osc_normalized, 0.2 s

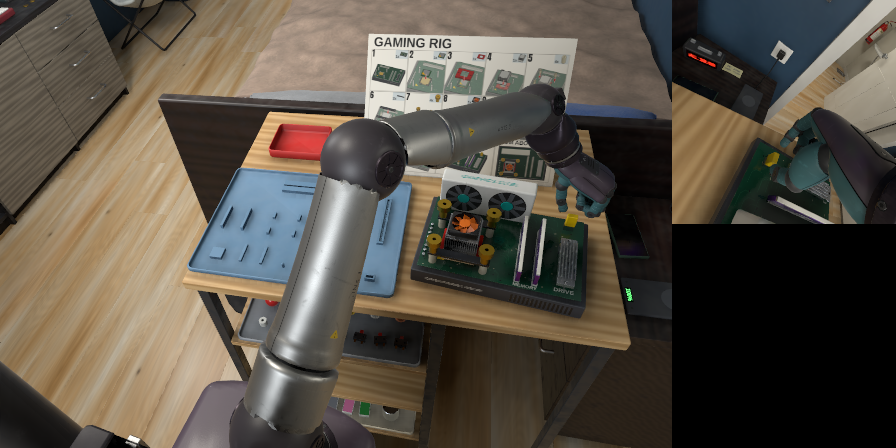R 609 -345 101, 3 2 -100, -2 -100 -2, 16, tips 15 25 124, 15 69 125, 6 43 74, -10 40 65, -22 39 59. Base. Camera -109 -193 774, 62 28 -73, 33 -94 -8

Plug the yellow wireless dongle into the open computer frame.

[0.000, 0.000, 0.000, 0.000, 0.000, 0.000, 0.68, 0.000, 0.000, 0.000, 0.000, 0.000, 0.000, 0.002, 0.001, 0.006, 0.000, 0.000, 0.000, 0.004, -0.001, 0.009, 0.000, 0.000, 0.000]
